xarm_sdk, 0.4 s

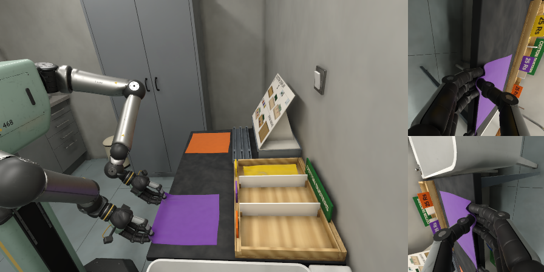R 504 -91 14, 75 0 -67, -67 0 -75, 0, tips 0 -10 145, 23 -3 145, 0 6 147, -23 -2 146. L 504 96 15, 74 0 -67, 67 -1 74, 0, tips 0 9 145, 23 3 145, 0 -6 149, -23 2 146. Base. Camera 842 -637 682, -15 88 -45, 99 11 -11
right.set_servo_cartesian([504.5, -91.3, 14.0, -131.8, 0.2, -90.0])
right.set_gripper_position(0)
right.move_thumb(0.0, -10.1, 145.0)
right.move_index(23.0, -3.2, 144.8)
right.move_middle(0.0, 6.0, 147.2)
right.move_ring(-23.0, -2.1, 145.9)
left.set_servo_cartesian([503.8, 96.2, 14.8, 131.9, -0.2, 89.8])
left.set_gripper_position(0)
left.move_thumb(0.0, 9.1, 144.6)
left.move_index(23.0, 2.9, 144.7)
left.move_middle(0.0, -5.8, 148.7)
left.move_ring(-23.0, 1.5, 145.9)
base.move(0.0, 0.0, 0.0)

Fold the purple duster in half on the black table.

right.set_servo_cartesian([496.3, -91.4, 16.6, -133.8, 0.1, -89.9])
right.move_thumb(0.0, 2.2, 139.9)
right.move_index(23.0, -5.6, 144.0)
right.move_middle(0.0, -1.5, 144.2)
right.move_ring(-23.0, -5.0, 144.0)
left.set_servo_cartesian([496.0, 95.9, 17.3, 134.0, -0.4, 89.8])
left.set_gripper_position(2)
left.move_thumb(0.0, -1.4, 139.6)
left.move_index(23.0, 4.4, 143.7)
left.move_middle(0.0, 6.3, 143.7)
left.move_ring(-23.0, 6.0, 143.7)
base.move(-0.2, 0.0, 0.0)
